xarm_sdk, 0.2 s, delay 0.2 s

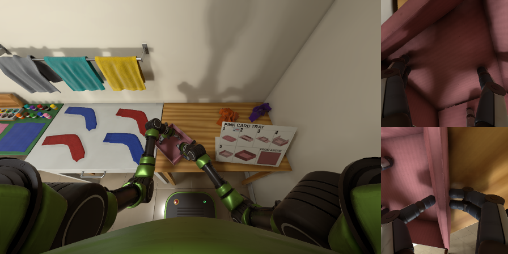R 421 46 20, 11 13 -99, -67 -73 -17, 21, tips 0 -23 130, 12 15 129, -12 15 129. L 527 150 17, 1 1 -100, 17 -98 -1, 126, tips 0 75 145, 12 -74 147, -12 -74 146. Base. Head 0 57. Camera 101 0 869, 54 0 -84, 0 -100 0
right.set_servo_cartesian([421.5, 45.9, 20.1, -170.4, 0.2, -42.6])
right.set_gripper_position(144)
right.move_thumb(0.0, -23.4, 130.4)
right.move_index(11.5, 15.2, 129.0)
right.move_middle(-11.5, 14.9, 128.9)
left.set_servo_cartesian([526.6, 150.5, 16.8, -179.6, -0.4, 10.0])
left.set_gripper_position(850)
left.move_thumb(0.0, 74.8, 145.2)
left.move_index(11.5, -74.0, 146.5)
left.move_middle(-11.5, -74.2, 146.3)
base.move(0.0, 0.0, 0.0)
head.move(0.0, 57.4)

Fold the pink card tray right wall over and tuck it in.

right.set_servo_cartesian([421.7, 45.0, 15.4, -180.4, 0.0, -41.4])
right.set_gripper_position(158)
right.move_thumb(0.0, -24.5, 130.3)
right.move_index(11.5, 16.2, 129.1)
right.move_middle(-11.5, 15.9, 128.9)
left.set_servo_cartesian([526.9, 151.2, 15.1, -179.4, -0.4, 10.1])
left.move_thumb(0.0, 72.2, 146.6)
left.move_index(11.5, -73.2, 147.0)
left.move_middle(-11.5, -72.2, 147.3)
